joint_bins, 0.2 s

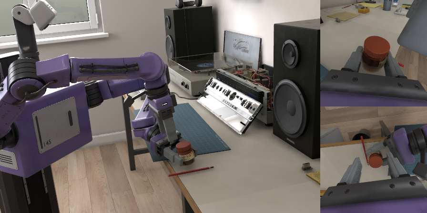R joints 134 -1 55 67 117 88 155, 545 51 126, 13 11 -99, -75 66 -2, 62. L joints 105 48 63 125 -13 65 77, 584 87 38, 92 -28 -26, -33 -94 -13, 53. Torso joints 501. Camera 1104 -864 551, -51 81 -30, 86 51 -8

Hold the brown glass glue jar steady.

122 122 128 120 127 127 128 168 128 128 128 131 124 129 128 116 128
